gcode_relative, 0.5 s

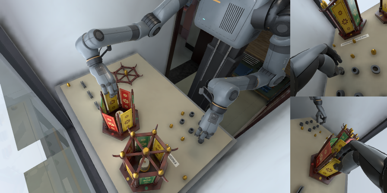R 665 -87 192, 0 13 -99, 5 99 13, 14, tips 17 32 124, 25 62 125, 6 62 124, -13 40 66. L 422 274 86, -1 -1 -100, -90 -43 1, 13, tips 16 -32 123, 25 -62 124, 6 -62 125, -13 -40 66. Base. Camera 827 353 748, -39 -47 -79, -80 60 4

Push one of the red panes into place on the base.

T1 G91 G1 X1.9 Y2.8 Z41.5 A0.0 B0.1 C-3.3 S14.6
